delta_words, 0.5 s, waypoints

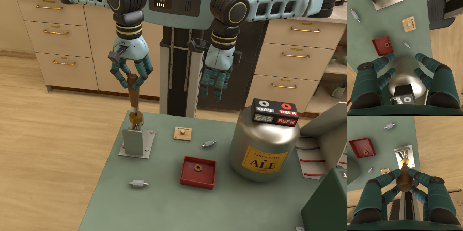R -94 393 592, 0 100 0, -95 0 33, 11, tips 18 -14 130, 19 13 130, -19 12 130, -19 -12 130. L 132 408 590, 0 100 0, 41 0 91, 41, tips 19 29 131, 19 -29 131, -19 -29 131, -19 29 131. Camera 1464, 3 65 76, 100 -4 0

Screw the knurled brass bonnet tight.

R left 1 down 2 cw 74 close 11t499509496i504486494m504487495r504513495 L right 0 open 1i500500500m500500500r500500500
